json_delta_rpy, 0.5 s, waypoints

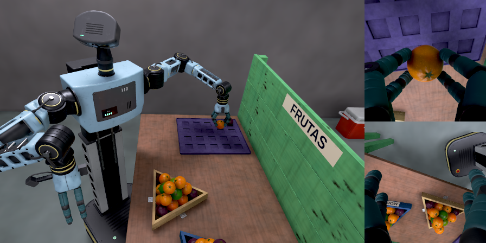R 402 -316 324, 0 0 -100, -96 29 0, 112, tips 19 -66 131, 19 66 131, -19 66 131, -19 -66 131. L 297 562 154, 12 1 -99, 69 72 9, 35, tips 19 26 130, 19 -25 131, -19 -25 131, -19 25 131. Base. Camera 891 -398 928, -56 59 -58, 68 73 8

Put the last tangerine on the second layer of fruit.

{"right": {"position": {"x": 0.3, "y": -0.3, "z": 0.0}}, "left": {"position": {"x": 78.2, "y": -191.8, "z": 27.7}, "rotation": {"roll": 1.3, "pitch": -8.4, "yaw": -7.3}, "grip": 0.18, "thumb": {"thumb_x": -0.1, "thumb_y": -4.3, "thumb_z": -0.8}, "index": {"index_x": 0.0, "index_y": 8.6, "index_z": -2.3}, "middle": {"middle_x": 0.0, "middle_y": 9.4, "middle_z": -2.3}, "ring": {"ring_x": 0.0, "ring_y": -8.8, "ring_z": -2.4}}, "base": {"forward": -0.1, "left": 0.0, "turn_left": 0.0}}
